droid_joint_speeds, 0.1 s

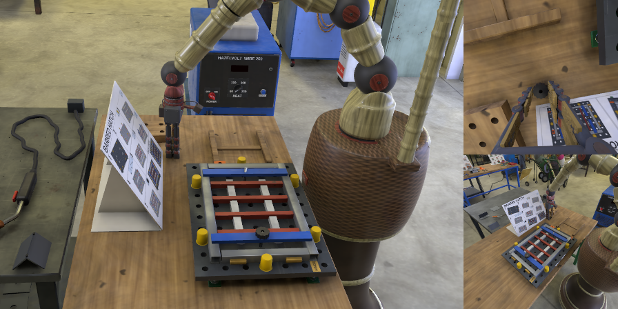R joints 11 31 33 78 0 37 -1, 640 -121 24, -1 0 -100, 18 98 0, 34. Torso joints 290. Base. Camera 694 1383 933, -14 -84 -52, -99 12 7

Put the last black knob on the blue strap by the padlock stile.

[0.00, 0.00, 0.00, 0.00, 0.00, 0.00, 0.00, 1.00, 0.000, 0.000, 0.000, 0.00]
